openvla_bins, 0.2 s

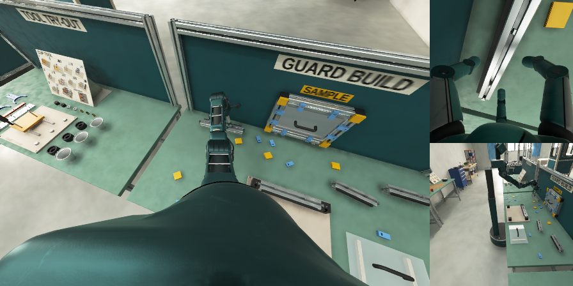R 40 -132 883, -1 52 85, -37 79 -49, 86, tips 0 -51 153, 44 25 153, -44 26 152. Base. Camera 760, 0 -53 -85

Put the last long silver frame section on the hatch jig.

130 127 130 126 130 129 149 128 128 128 128 128 128 128 128 128 128 128 128
